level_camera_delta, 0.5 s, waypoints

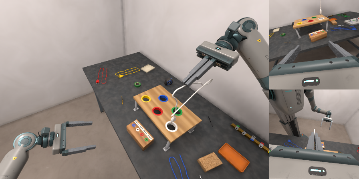R 197 288 347, -71 56 -43, -52 0 85, 4. L -227 604 300, 85 41 33, 36 0 -93, 128. Base. Head -3 43. Camera 760, 0 68 73, 100 0 0

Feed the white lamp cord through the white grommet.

R500500500500500500496 L500500500 B500500500
